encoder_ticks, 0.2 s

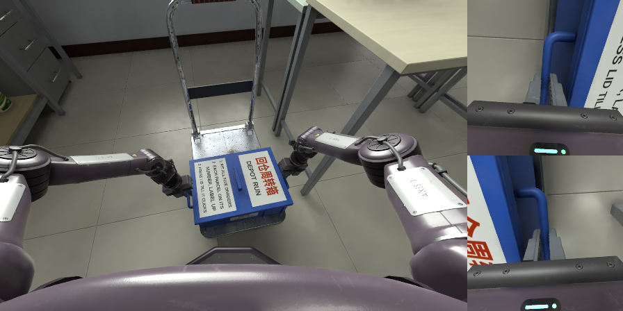R joints 70 21 -126 40 -40 30 -67, 560 -234 226, -5 24 -97, 20 -95 -25, 12. L joints 69 39 -117 77 -36 1 -40, 472 199 227, 5 -24 -97, 19 -95 25, 12. Torso joints 296. Base. Head 0 54. Camera 130 0 996, 58 0 -81, 0 -100 0
2844,2285,618,2506,1593,2386,1286,12,2834,2496,714,2928,1640,2062,1591,12,296,0,0,2048,2047,2663

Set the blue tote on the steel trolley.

2818,2260,609,2452,1607,2404,1286,0,2818,2483,708,2905,1658,2063,1590,0,298,0,0,2048,2048,2663
